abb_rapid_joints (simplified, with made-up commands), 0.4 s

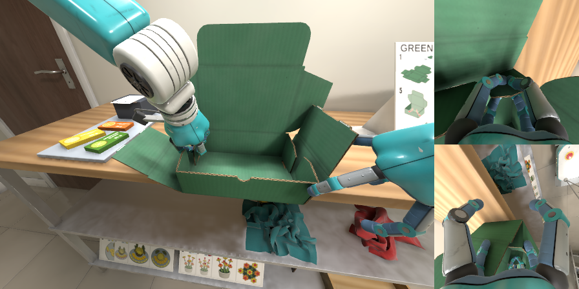R joints 55 54 -70 139 40 -82 -18, 361 -148 62, 44 20 -88, -40 92 1, 100, tips 0 -56 124, 55 0 123, 0 57 123, -55 0 123. L joints 93 40 -108 118 48 -68 -18, 447 132 42, 51 4 -86, 56 75 36, 1, tips 0 6 123, 6 0 122, 0 -8 123, -7 0 122. Torso joints 479. Base. Head 12 32. Camera 162 19 235, 83 18 -52, 21 -98 0
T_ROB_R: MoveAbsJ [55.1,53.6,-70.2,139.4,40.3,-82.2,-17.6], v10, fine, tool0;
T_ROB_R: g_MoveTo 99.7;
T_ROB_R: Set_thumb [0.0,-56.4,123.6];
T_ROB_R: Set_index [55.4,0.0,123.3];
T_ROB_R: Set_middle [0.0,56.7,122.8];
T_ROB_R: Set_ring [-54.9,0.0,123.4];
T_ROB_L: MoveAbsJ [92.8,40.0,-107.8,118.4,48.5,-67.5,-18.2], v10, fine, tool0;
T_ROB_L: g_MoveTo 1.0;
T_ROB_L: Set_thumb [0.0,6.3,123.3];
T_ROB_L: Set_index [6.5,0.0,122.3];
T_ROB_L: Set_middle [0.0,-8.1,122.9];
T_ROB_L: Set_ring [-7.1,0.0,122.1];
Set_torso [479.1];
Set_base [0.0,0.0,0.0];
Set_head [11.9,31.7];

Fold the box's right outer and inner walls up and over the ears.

T_ROB_R: MoveAbsJ [55.3,51.3,-70.3,139.2,37.9,-84.9,-14.7], v30, fine, tool0;
T_ROB_R: g_MoveTo 61.9;
T_ROB_R: Set_thumb [0.0,-40.3,123.2];
T_ROB_R: Set_index [26.2,0.0,119.7];
T_ROB_R: Set_middle [0.0,27.1,119.8];
T_ROB_R: Set_ring [-26.8,0.0,120.0];
T_ROB_L: MoveAbsJ [91.9,39.2,-108.3,117.0,48.9,-66.3,-19.2], v20, fine, tool0;
T_ROB_L: g_MoveTo 0.2;
T_ROB_L: Set_thumb [0.0,-16.7,106.8];
T_ROB_L: Set_index [-21.4,0.0,99.5];
T_ROB_L: Set_middle [0.0,21.7,98.0];
T_ROB_L: Set_ring [22.3,0.0,98.7];
